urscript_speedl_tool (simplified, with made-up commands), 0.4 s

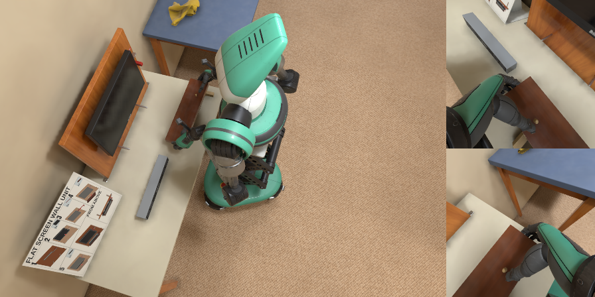R -156 1476 951, -59 70 -40, -9 43 90, 96, tips 15 -7 124, 21 105 124, 3 105 124, -13 102 121, -28 101 104. L -252 1474 649, -25 72 65, 59 -42 69, 96, tips 15 8 124, 21 -106 124, 3 -105 125, -13 -102 121, -27 -98 106. Base. Camera 2302, -2 93 36, 100 2 0

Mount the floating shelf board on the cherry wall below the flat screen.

right: speedl(in_tool([0.169, -0.092, 0.142, 0.01, -0.01, -0.02]), a=5)
right: rq_move(38)
right: set_thumb([0.000, 0.000, 0.000])
right: set_index([0.001, -0.011, 0.001])
right: set_middle([0.000, -0.007, -0.001])
right: set_ring([0.000, 0.000, 0.000])
right: set_little([0.000, 0.000, 0.000])
left: speedl(in_tool([0.140, -0.176, -0.060, 0.02, 0.02, -0.01]), a=5)
left: rq_move(39)
left: set_thumb([0.000, 0.000, 0.000])
left: set_index([0.002, 0.008, 0.000])
left: set_middle([0.001, 0.008, 0.000])
left: set_ring([0.001, 0.003, -0.001])
left: set_little([0.000, 0.000, 0.000])
set_base([0.000, 0.000, 0.000])
